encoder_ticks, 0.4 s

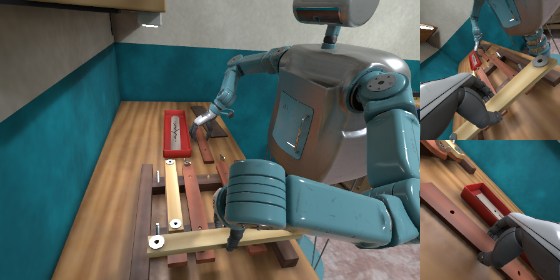R joints 57 71 -86 134 17 -64 82, 396 -271 15, 0 0 -100, 100 -1 0, 36, tips 15 23 124, 21 74 125, 4 74 125. L joints 56 52 -25 76 96 -104 -77, 483 371 150, 0 0 -100, 4 100 0, 30, tips 16 -23 124, 22 -68 125, 5 -69 126. Torso joints 284. Base. Camera 614 654 520, -24 -85 -47, -97 23 8
2695,2861,1066,3568,2240,1321,2977,36,15,23,124,21,74,125,4,74,125,2683,2638,1759,2915,3136,863,1174,30,16,-23,124,22,-68,125,5,-69,126,284,0,0,2048

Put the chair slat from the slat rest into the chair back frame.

2704,2869,1074,3582,2257,1311,2969,22,17,47,117,21,56,121,5,64,122,2683,2638,1759,2915,3137,863,1175,16,18,-49,116,21,-51,120,5,-60,122,284,0,0,2048
